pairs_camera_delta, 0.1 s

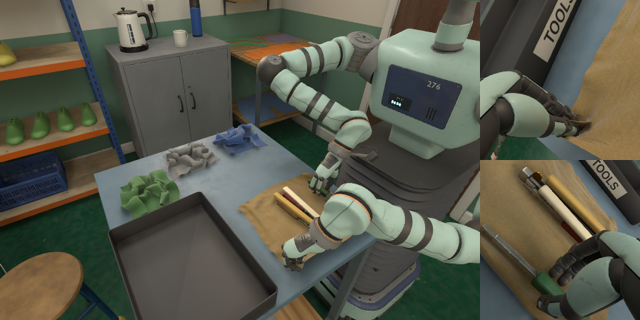R 250 89 803, 8 76 64, -86 37 -34, 22, tips 12 22 105, 18 56 105, 3 57 106. L 129 235 600, 15 78 61, 98 -19 0, 0, tips 14 -36 106, 20 -43 106, 6 -40 106. Base. Camera 576, -1 -80 -60

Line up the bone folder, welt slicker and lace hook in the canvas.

R: position x=+0 y=+0 z=+0 grip=-10 thumb thumb_x=+0 thumb_y=+6 thumb_z=+0 index index_x=+0 index_y=-5 index_z=+0 middle middle_x=+0 middle_y=-6 middle_z=+0 | L: position x=+0 y=+0 z=+0 thumb thumb_x=+1 thumb_y=-26 thumb_z=-11 index index_x=-5 index_y=+17 index_z=-8 middle middle_x=-2 middle_y=+8 middle_z=-5 | base forward=+0 left=+0 turn_left=+0.0
